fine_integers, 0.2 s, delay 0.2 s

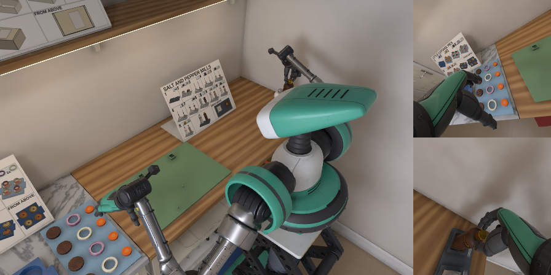R 451 -682 187, -1 0 -100, -9 -100 0, 34, tips 15 23 124, 23 71 125, 7 72 126, -10 41 66, -22 39 59. L 343 480 238, 0 0 -100, -96 -26 0, 96, tips 15 12 123, 21 -106 124, 4 -106 125, -13 -107 122, -28 -104 102. Base. Camera -231 702 1037, 52 -55 -65, -73 -69 0
45119,-68158,18717,31367,-1411,-225,3407,1486,2250,12444,2335,7121,12526,684,7193,12576,-982,4063,6609,-2167,3897,5940,34337,48033,23821,24958,-19030,36,9600,1507,1199,12309,2110,-10567,12423,398,-10621,12529,-1253,-10690,12154,-2813,-10438,10221,0,0,0

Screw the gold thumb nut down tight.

45006,-68085,18762,29527,10727,-138,3391,1506,2284,12441,2334,7092,12518,680,7214,12572,-985,4062,6613,-2147,3900,5953,34213,48007,23887,24970,-19037,48,9600,1503,1199,12309,2112,-10566,12424,395,-10620,12530,-1256,-10691,12154,-2815,-10437,10222,-5,-1,5
